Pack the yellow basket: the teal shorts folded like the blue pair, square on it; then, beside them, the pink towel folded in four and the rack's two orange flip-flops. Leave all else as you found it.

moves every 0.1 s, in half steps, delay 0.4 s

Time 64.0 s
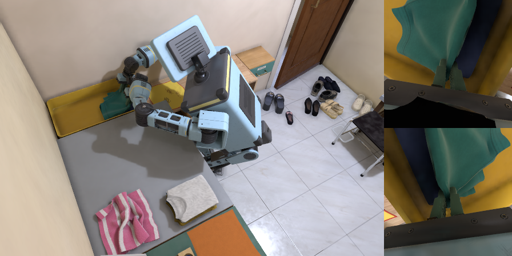C553 R397856586463590479421457456010e478804644 L411857559457590490579543544010e450794490

R504502502502500496500 L505502503502500496500
R511506505505500491500 L511506505505500489500
R514506507508500488500 L512508506509500487500
R513506509509500487500 L512508506509500487500
R513508509507500486500 L513508509506502488500
R514510507507500486500 L515508510506500488500
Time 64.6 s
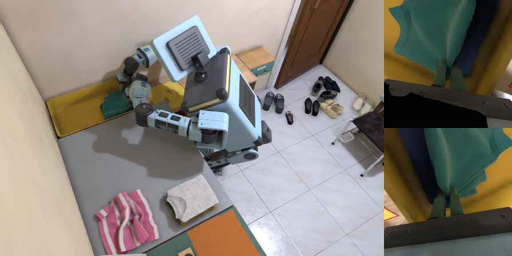C553 R397857586465591480420460456010e478804644 L413857560459591491580540545010e450795490

R511506505505500489500 L512506508505500489500
R505502503503500495500
hold
hold
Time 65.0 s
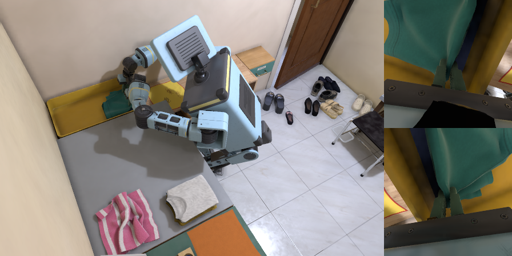C553 R400859588474596486416470454010e477803642 L415859561468595496584530546010e449797488

R500500500500500500515 L500500500500500500515
hold
hold
hold
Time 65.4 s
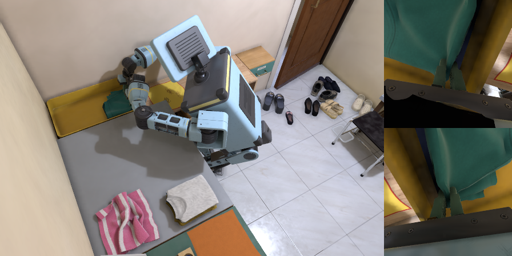C553 R401859589478597487416474453010e476803641 L416860562472596498584526547010e449798488

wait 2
R500476500507500490500 L503476499507500490500
R500454500512500481500 L503454499512500481500
R499448497508500484500 L499450497508500484500
R500456500505500489500 L498458499505500489500
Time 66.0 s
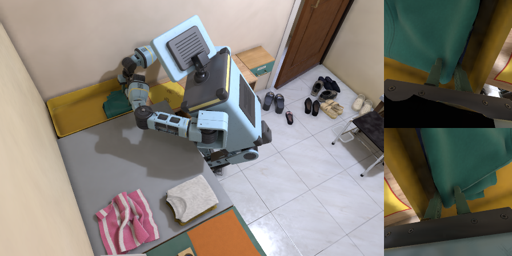C553 R401859589478597487415474453025e476803641 L416860562472596498584526547025e449798488

R499460502504500493500e489472486 L499460502504500493500
R499460497503500495500e489474486 L498462499503500495500
R499460497e495476493 L498462499
R498462499 L498462499e500474500
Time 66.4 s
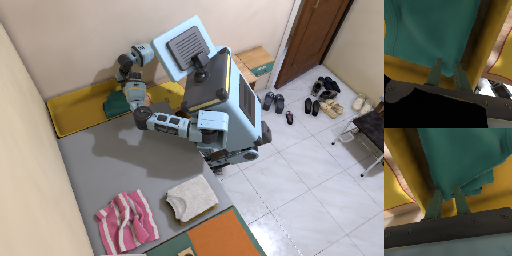C553 R401852589487599493414485452025e472799636 L416852562481598503586515548025e449796486

R497462501 L498462499
R496462498 L498462499
R497462496 L498464499
R499466497 L498464499
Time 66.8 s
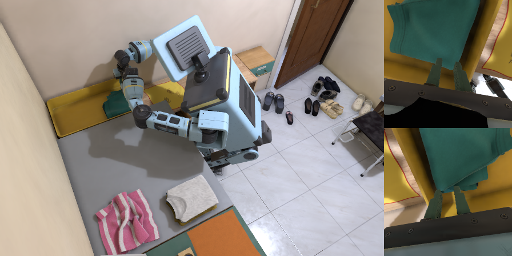C553 R401844589491599495413489452025e470793634 L416845562485599506587511548025e448792485

R500478500 L500478500
L500494500
hold
L500500500
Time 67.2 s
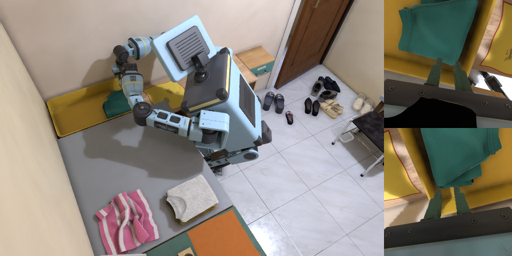C553 R401835588491599495413489452025e470789633 L416835561485599505587511548025e449787486

R499502497500500500509 L503498495500500500509
R494506481 L510488467497498496500
R488510462499500502514 L516478438494498495508
R487512451498500504500 L518472424492500494500e492482437
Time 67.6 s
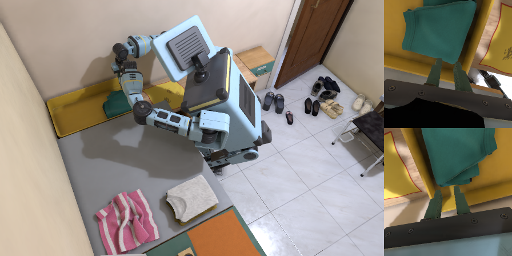C553 R401832588491599495413489452025e470788632 L415832561485599505587511548025e449786486

R488512453498500504508 L521472423490500493509e495480439
R487512455 L523472424490498493500e498484438
R485514454498500504500 L521474423493498492500e499484441
R481526450 L515480418
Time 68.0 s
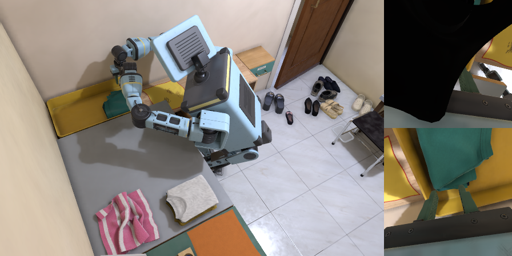C553 R399833583490599494413488452042e468789629 L418829553487599503587510549041e448785480

R475536447498500504504 L508482414496500498504
R473540443 L503484414498500499500
R474540446500500504500 L502484416e517478419
R474542446 L505486415e522470421
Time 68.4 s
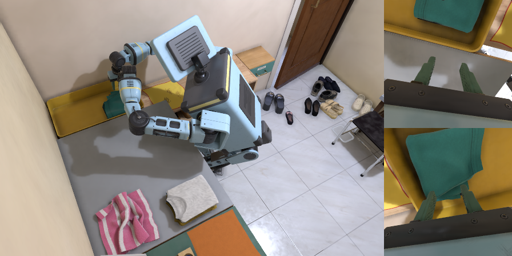C553 R396836574488599493413486452050e465790622 L422824538491600497587509549050e447781466

R474538451498500504500 L506486422
R484524469 L502492452
hold
R499500502 L502500501
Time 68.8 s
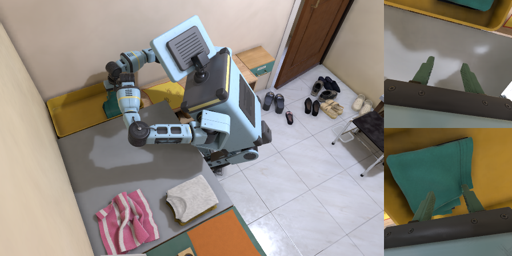C553 R390845561486599492414484452054e461794611 L423820517492600496587509549054e449779448

hold
R499500497500500500488
R492510498498500504500
R485520499497500505474
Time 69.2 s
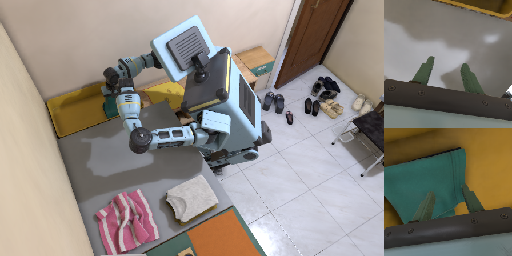C553 R387850555485599492414483452054e459797602 L423818508492600496587509548054e452777438

R480524499496500507500 L499500502
R481524497496500507485
R481524497496500507500
R483524498496500507500
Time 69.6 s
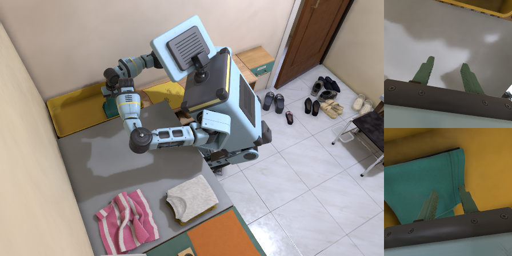C553 R386851555483598491414481452035e459797602 L424818508492600496587509549054e452777438

R485516508
R486506518
R489500521
R489502521
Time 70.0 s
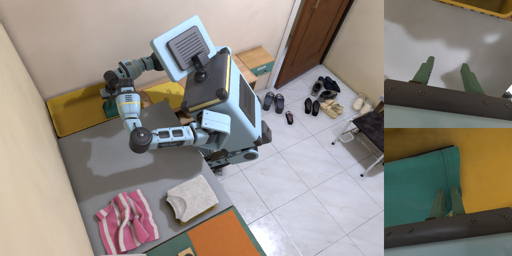C553 R382856555478597488415475453013e459800601 L424818508492600496587509549054e452777438

R489502521
R489502521
R488502523
R489502521
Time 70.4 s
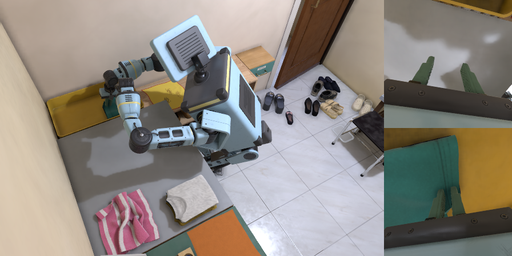C553 R379858558477597488416474453013e460802600 L424818508492600496587509549054e452777439

R490502520
R489502521
R489502521
R487502520
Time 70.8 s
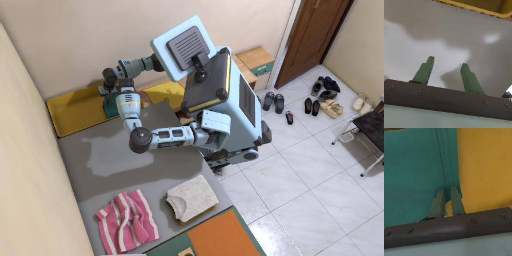C553 R377858563477597488416474453013e460802600 L424818508492600496587509549054e452777439

R487502520
R490496520
R498478517499500502500
R507456513498500504500e505476552
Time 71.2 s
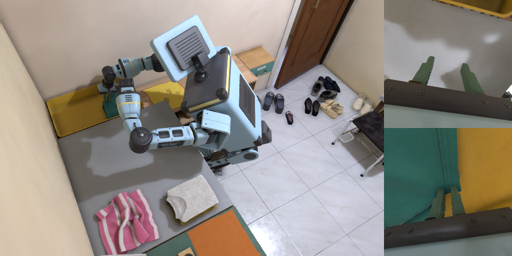C553 R374859568477597488416474453013e459802599 L424818508492600496587509549054e452777439

R511446514498500504500
R514444512496500503508
R525440504496500503500
R538436499499500502516
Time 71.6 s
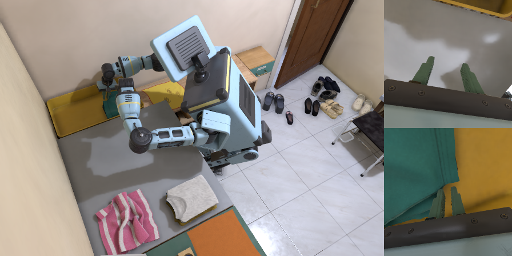C553 R373857571477596487416474453013e459801599 L424818508492600496587509549054e452777439

R546432499499500502500
R546436499
R528462498
R510488498
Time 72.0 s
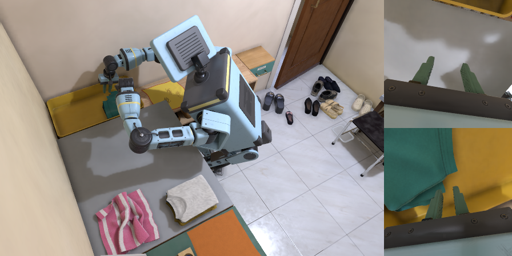C553 R377843573474595486417470453028e461795612 L424818508492600496587509549054e452777438

hold
hold
hold
B500502503
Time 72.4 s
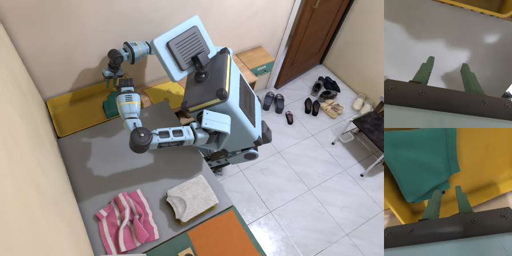C553 R385832573473595485417469454030e464790621 L424818508492600496587509549054e452777438

B499506507
B497510512
B496514516
B496518520
B495522525
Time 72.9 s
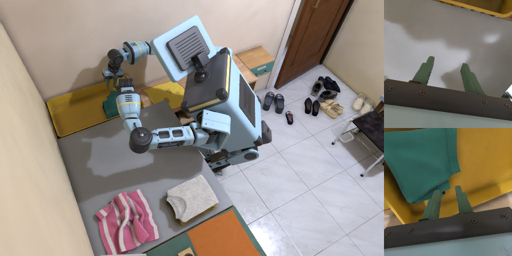C553 R385832572473595485417469453030e464790621 L424818508492600496587509549054e452777438

R498500499 B494525529
B493528532
B492530535
B492532538
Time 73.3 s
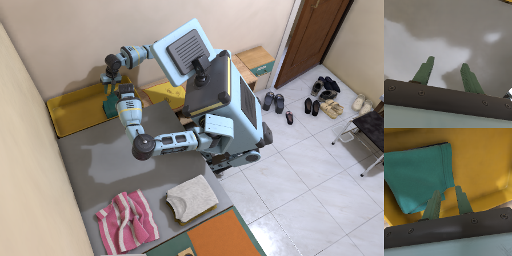C553 R384832558474595484419469450030e460790610 L426818496492600495584509553054e457777427

B491535540
B491536541
B490537543
B490537544
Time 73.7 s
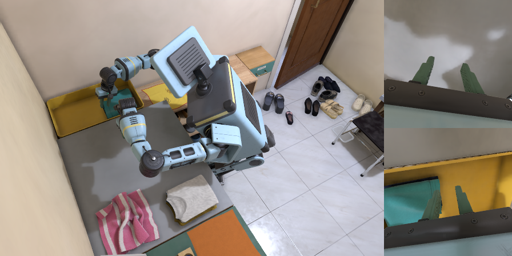C553 R384832529476595481425470442030e455790589 L431818471493600495579509561054e469777406

B490537544
B491537543
B491536541
B491535540
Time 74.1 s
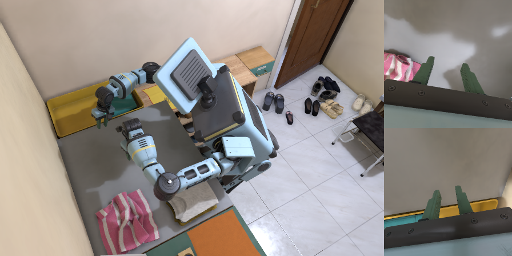C553 R387832496478595479431470434030e451790559 L440818443494600494572509569054e488777380

B491533539
B492530536
B493528532
B494525529
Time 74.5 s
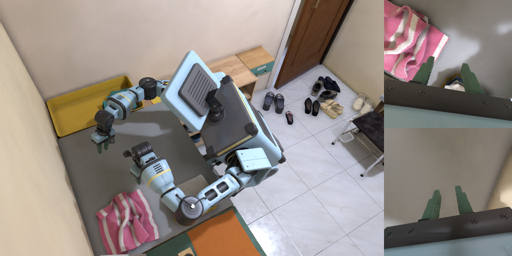C553 R397832452481595476442470425030e450790528 L457818408494600493561509579054e511777356

B495522526
B496519522
B497515517
B497511512
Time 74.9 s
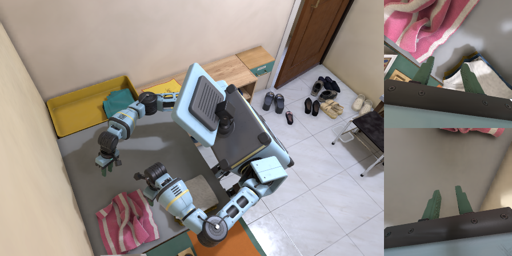C553 R408832421484595474451470419030e453790503 L474818384495600493552509585054e533777338

B498506508
hold
hold
hold
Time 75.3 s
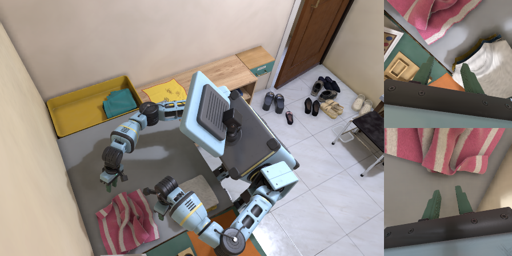C553 R417832403486595473456470415030e456790487 L485818370496600493546509588054e547777328

hold
hold
R507498504501514498500 L496504498502492501500
R512496506502530496500 L490506497502486501500
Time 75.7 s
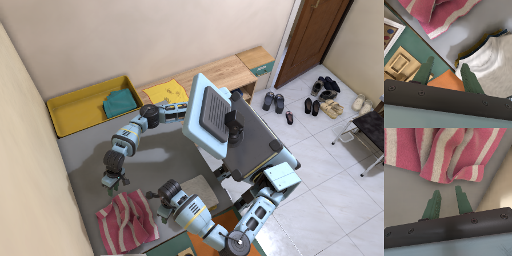C553 R419832400486595473457470415030e457790484 L487818368496600492545509589054e550777326

R514494507501536494500 L489508495501484503500
R516494508501534494503 L489508495503482504497
R517492506503534495500 L489508495503482504500
R517494506503534495500 L489508495503484504500
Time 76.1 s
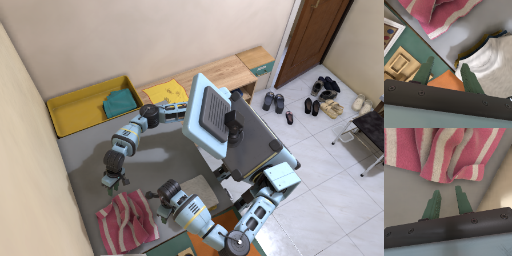C553 R419832400486595473454470417030e457790484 L487819368496600493543508590054e550778326

R517494506501534494500 L489508495502484501500
R516494508501536494500 L489508495502482501497
R516494508503536495500e501488494 L488508496503482504500
R517494506503534495503e502486496 L490508497503484504500
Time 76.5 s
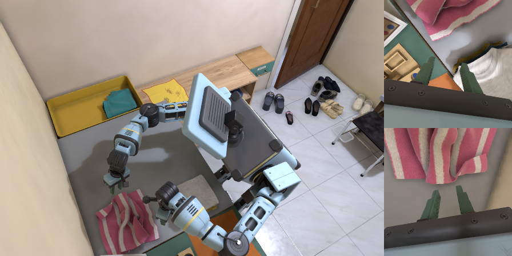C553 R423831401483596479432473432033e457789485 L484820367495600494530508595051e549779326

R517492506501534494500 L491508495503484504500
R516494508501534494500 L489508495501484503500
R517494506501534494500 L489508495502482501500
R517494506501534494500 L488508496504482502497
